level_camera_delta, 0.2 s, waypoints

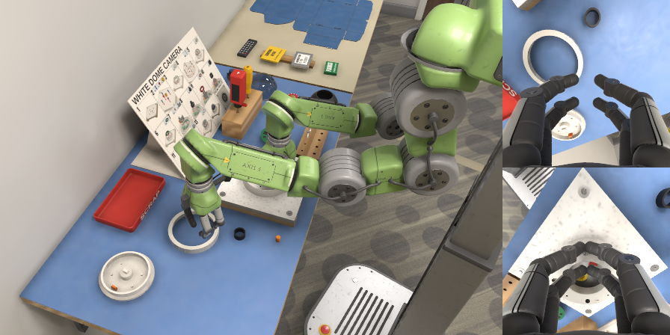R 86 952 861, 0 100 0, -91 0 -42, 0, tips 18 -8 146, 18 6 146, -18 7 146, -18 -6 146. L -100 912 673, 0 100 0, 63 0 -78, 19, tips 18 18 146, 18 -18 146, -18 -18 146, -18 18 146. Base. Camera 1042, 1 72 69, 100 -2 0

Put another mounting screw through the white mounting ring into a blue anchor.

R501502499t500501499i500497499m500499500r500501500 L500500500500500500501t500500500i500499500m500500500r500501500 B500500500
